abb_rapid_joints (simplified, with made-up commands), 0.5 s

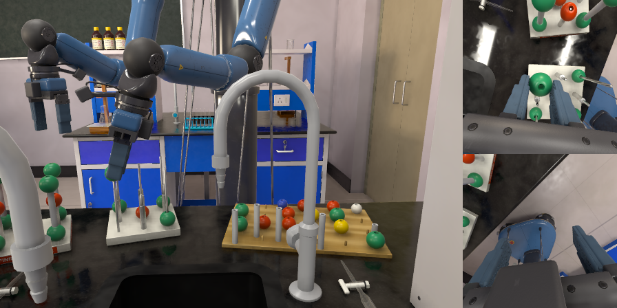R joints 5 11 103 0 -113 1, 487 -250 1002, 0 0 -100, -10 -99 0, 94. L joints -13 21 77 12 -85 137, 587 51 949, 17 -26 -95, -83 -55 0, 32. Torso joints 820. Base. Camera 1067 521 1135, -88 -40 -24, -41 91 -1
T_ROB_R: MoveAbsJ [4.9,10.5,102.8,0.1,-113.4,0.9], v10, fine, tool0;
T_ROB_R: g_MoveTo 94.0;
T_ROB_L: MoveAbsJ [-12.9,20.5,76.9,12.3,-84.5,136.6], v10, fine, tool0;
T_ROB_L: g_MoveTo 32.1;
Set_torso [819.6];
Set_base [0.0,0.0,0.0];

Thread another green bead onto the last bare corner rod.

T_ROB_L: MoveAbsJ [-13.0,22.6,58.8,13.0,-68.7,133.1], v200, fine, tool0;
T_ROB_L: g_MoveTo 26.3;
Set_base [0.1,-0.1,0.0];
